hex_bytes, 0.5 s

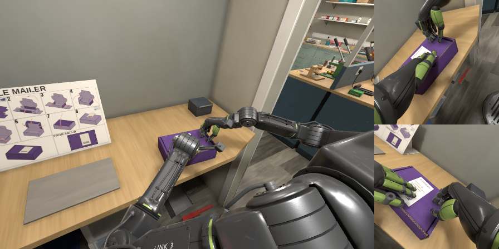R 134 508 628, -27 96 -2, -69 -18 70, 14, tips 15 32 125, 21 61 125, 4 61 126, -13 62 122, -27 64 109. L 74 536 482, 13 99 -1, -1 -1 -100, 30, tips 55 -104 74, 27 -143 97, -1 -155 100, -18 -146 97, -39 -123 85. Base. Camera 1454, 6 58 82, 100 -10 0

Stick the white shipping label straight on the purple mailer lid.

8037FD7FE800800800D097FD8067F48008008008008008008008008008008008008BB8EB828800800800D8880080080080080080083781381B8068077FE800800800800800800
